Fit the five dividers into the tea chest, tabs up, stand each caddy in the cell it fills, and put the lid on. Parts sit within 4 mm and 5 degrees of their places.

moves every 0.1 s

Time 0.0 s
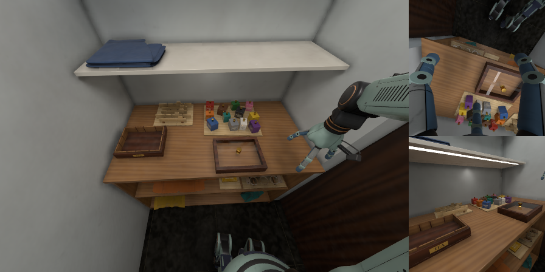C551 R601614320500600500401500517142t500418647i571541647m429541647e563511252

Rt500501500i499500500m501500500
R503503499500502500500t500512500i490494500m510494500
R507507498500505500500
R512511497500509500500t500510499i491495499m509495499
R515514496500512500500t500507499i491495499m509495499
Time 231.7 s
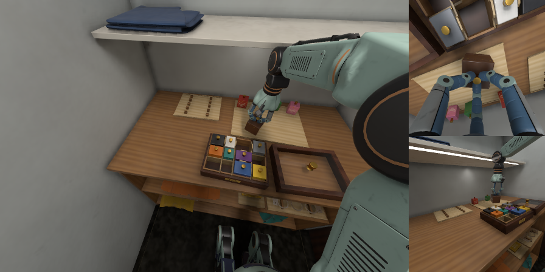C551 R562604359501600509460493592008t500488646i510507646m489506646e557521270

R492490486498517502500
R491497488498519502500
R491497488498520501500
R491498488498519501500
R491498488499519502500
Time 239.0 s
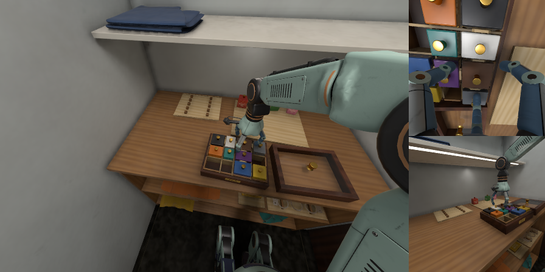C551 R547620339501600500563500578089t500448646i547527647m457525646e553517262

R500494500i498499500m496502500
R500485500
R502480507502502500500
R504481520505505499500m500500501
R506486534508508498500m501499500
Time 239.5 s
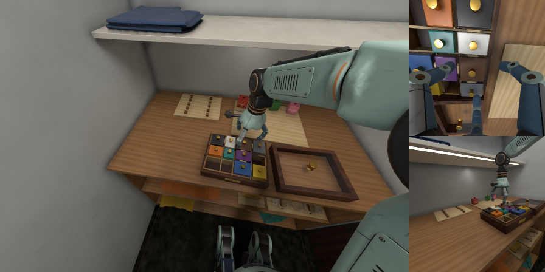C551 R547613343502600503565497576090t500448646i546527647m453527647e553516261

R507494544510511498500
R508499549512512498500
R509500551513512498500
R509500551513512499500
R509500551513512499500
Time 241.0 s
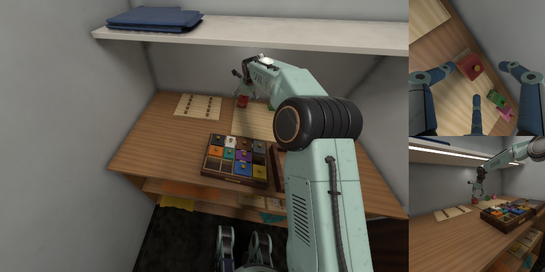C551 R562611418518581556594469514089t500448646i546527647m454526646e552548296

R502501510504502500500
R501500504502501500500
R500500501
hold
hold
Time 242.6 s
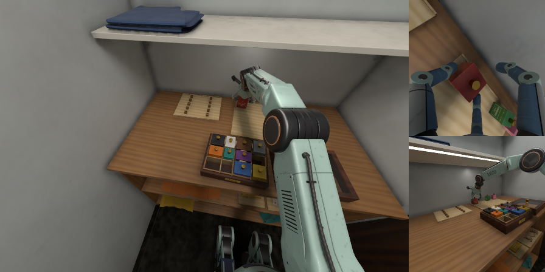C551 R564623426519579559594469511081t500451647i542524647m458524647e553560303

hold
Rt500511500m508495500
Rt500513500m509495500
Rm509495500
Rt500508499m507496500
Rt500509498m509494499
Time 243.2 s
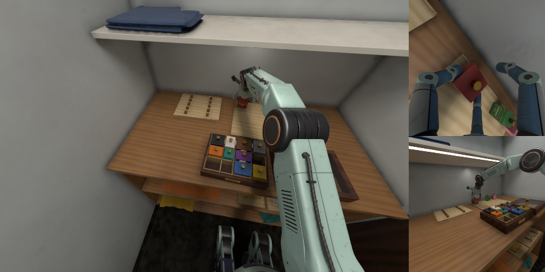C551 R564623426519579559594469511070t500461647i542524647m464522647e553560303

R500500500t500512497
Rt500513496
Rt500513496
hold
hold
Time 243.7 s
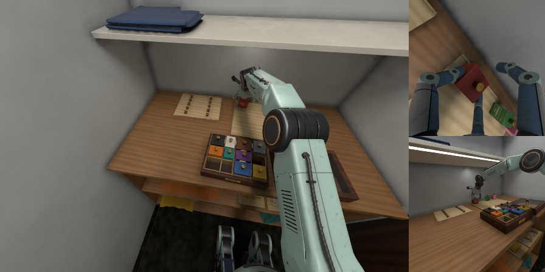C551 R564623426519579559594469511068t500466646i542524647m464525648e553560303

R499496495
R498494489
R496494480500499500500
R495498470
R493499461
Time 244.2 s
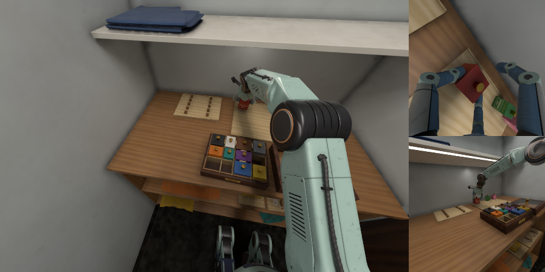C551 R563622420519579559594469511068t500467646i542524647m464526648e553548297

R492499454
R491499449
R491500448
R491501450
R492501455
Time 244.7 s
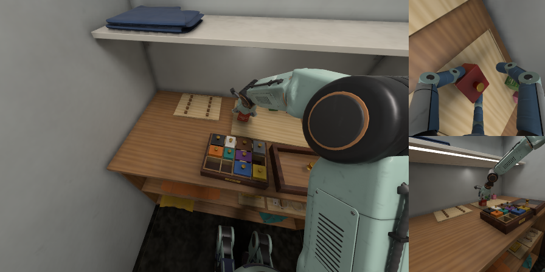C551 R557621392518578559594469512068t500467646i542524647m464526648e552528279

R493501463
R494501470
R496501479
R498502486
R499505492
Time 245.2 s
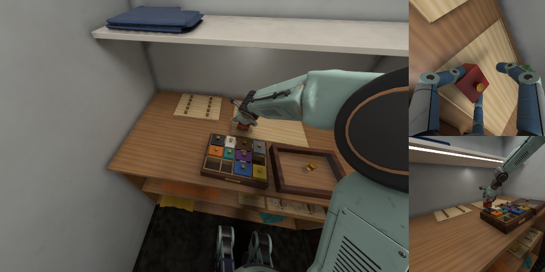C551 R554622377518579559594469512068t500467646i542524647m464526648e552521270

R499505496
R500504499
hold
R500500500
hold
Rt500498501m506492499
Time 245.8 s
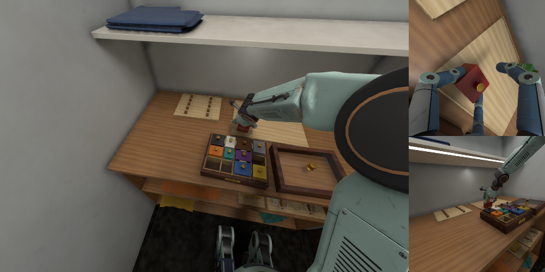C551 R554623376518579559594469512068t500467646i542524647m464526648e552521270

Rt500499500m502497500
Ri501501500m499501500
Rt500500499i503502500m496503500
Rt500497499i505503500m494503500
Rt500489500i503501500m494500499
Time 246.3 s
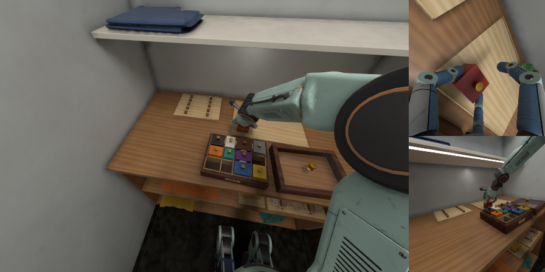C551 R554623376518579559594469512074t500463646i544526647m462527648e552521270

Ri499499500m498497499
Ri495497500
R500499500m501497499
R500493499
R500486498m500499500
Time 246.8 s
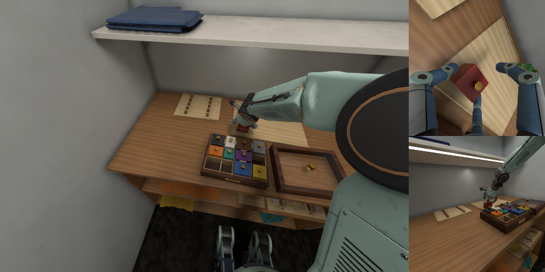C551 R554622376518579559594469512078t500453646i541524647m460524647e552521269

R499481497
R499480497i500500499
R499487498
hold
hold
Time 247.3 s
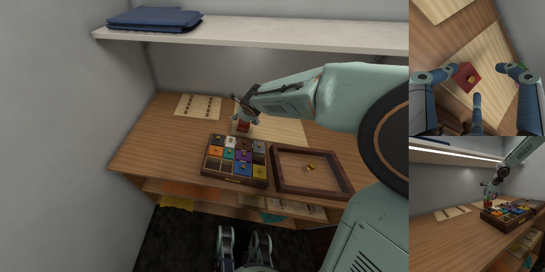C551 R554615375518579559594469512078t500453646i541524646m459524647e552518265

hold
R501499500498498499500t500506501i495497501m505497500
R501499500495496498500t500512501i490494501m510494500
R500500500493493497500t500512500i490494500m510494500
R500500500491491496500t500512500i489494500m510494500
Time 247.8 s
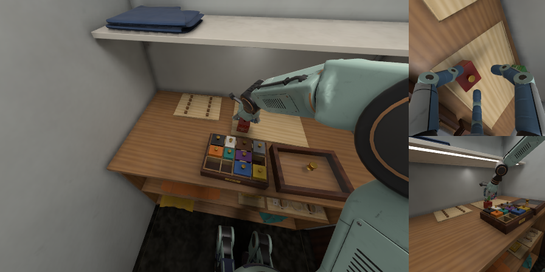C551 R554615375517583554592467522057t500465647i532518647m468519647e552519266

R500500500490489496500t500513500i489493500m511493500
R500501500489488496500t500512500i489494500m511493500
R500500500488487497500t500503499i496497499m504497499
R500499501488486497500t500509496i488493495m512493495
R500500500488485497500t500503499i496498498m504498498
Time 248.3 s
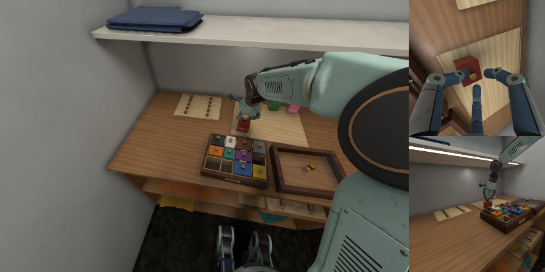C551 R554615375511592538581469549025t500479645i518510645m482510645e553521270

R500500500488485498500t500509498i490494496m510494496
R500500500489486499500t500511496i486492493m514492493
R500500500489486499500t500496501i504502502m496502502
R499500500489486499500t500493503i508505504m492505504
R500500501491487500500m490506506
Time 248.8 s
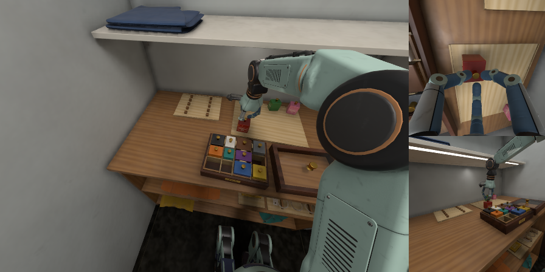C551 R553615374505598521564481574023t500479646i517510645m483510645e553526277

R500501501492488500500
R500501500494491500500i501501501
R500500500495494501500
R501500500497496501500
R501500500499497500500
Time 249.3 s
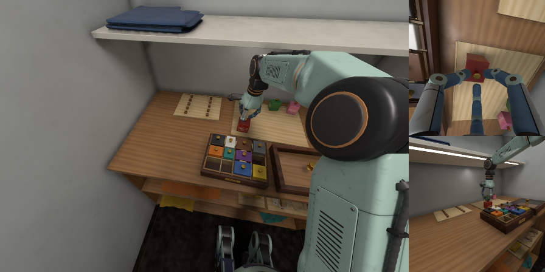C551 R554615374502599512554489583028t500478646i519511646m481511647e554530282

hold
R499500500500500500500
hold
hold
hold
R502503501498500500500t500505500i496498500m505497500
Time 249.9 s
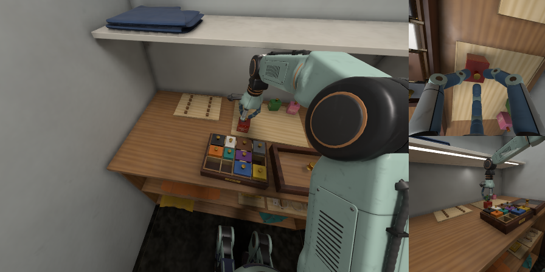C551 R553615374502599512553489584028t500478646i519511646m481511647e554530282

R504507502495500500500
R504510503493500501500t500505500i496497500m505497500
R502512502493500501500t500505500i496497500m505497499
R501510501495500501500t500505500i496497500m505497500
R501506500496500501500t500505500i496498500m503499500
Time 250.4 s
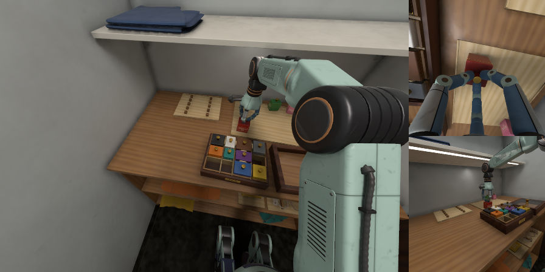C551 R555620374500600502553498584014t500486647i514508647m487507647e554537288

R501503500t500499500i495497500m500500499
Rt500503499i496498498m504497498
Rt500507496i491495495m509495495
R500501499t500512494i488493492m514492492
R499497494i488493492
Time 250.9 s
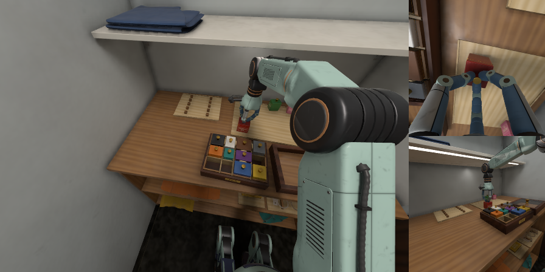C551 R555621374500600500554500584008t500488646i511506646m489506646e555538289

R498492486
R497487478
R496483471
R495475466
R494468464
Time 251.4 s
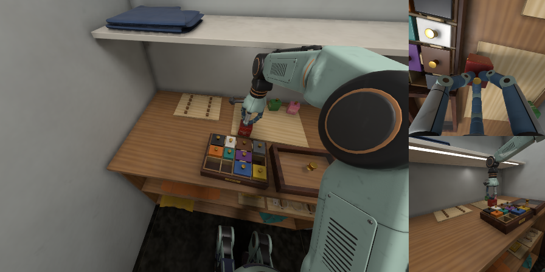C551 R553611360500600501553500584008t500488646i511506646m490506646e554527277

R493465463
R491466463
R482477463
R470490464499499500500
R463499466
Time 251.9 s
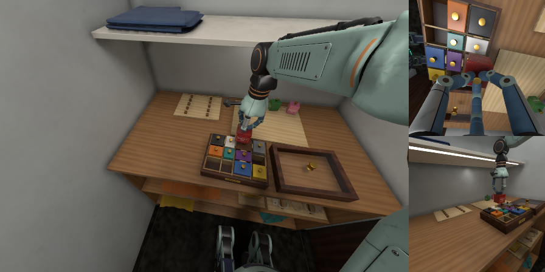C551 R542599340500600501553499585008t500488646i511506646m490506646e553514258

R460503468499499500500
R460502468
R460500469500499500500
R462500470
R465501472499499501500
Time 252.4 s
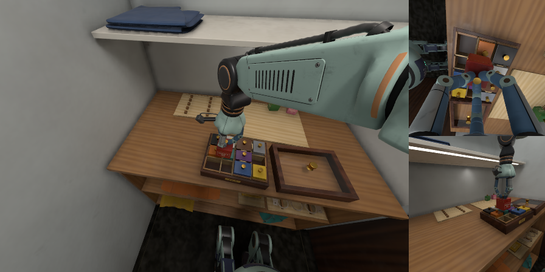C551 R522600325501600501552499586008t500488646i511506646m490506646e552510247

R471503478499499501500
R478506483
R487509490
R495509496
R499506499
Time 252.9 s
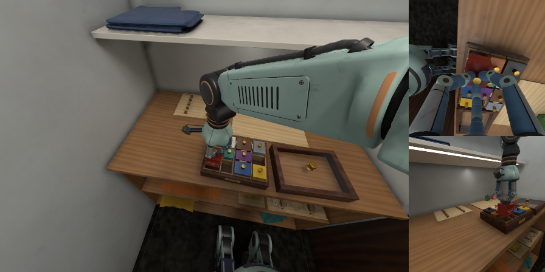C551 R512604317501600500551500586008t500488646i511506646m490506646e551510246

R500503500
hold
hold
R500500500
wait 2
R500500501
R499500502499500499500
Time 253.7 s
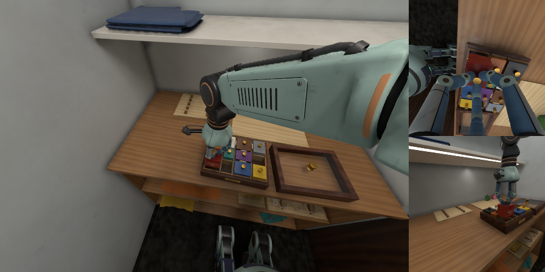C551 R512605317500600500551500586008t500488646i511506646m490506646e551510246

R499502502
R500504501499500499500
R500505500
R500505500
R500506499
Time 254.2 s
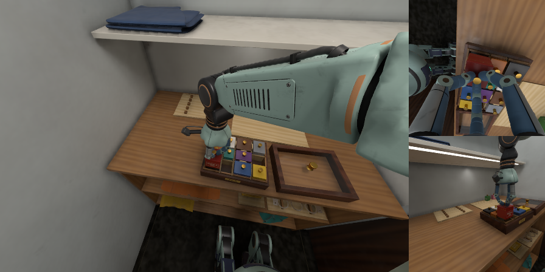C551 R512607318502600499551500586008t500488646i511506646m490506646e550510248

R500506500
R500505500i489493493m511492493
R498504499
R498505498
R499505499
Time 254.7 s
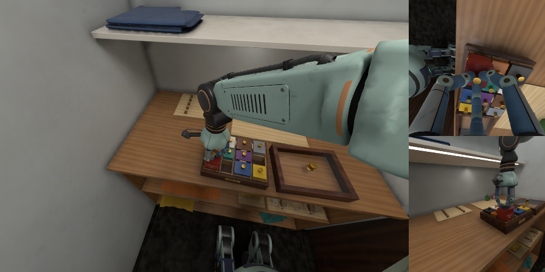C551 R511610317502600499551500586008t500488646i511506646m489506646e549511249

R500505500
R500505500
R500505500
R500505500
R500505500
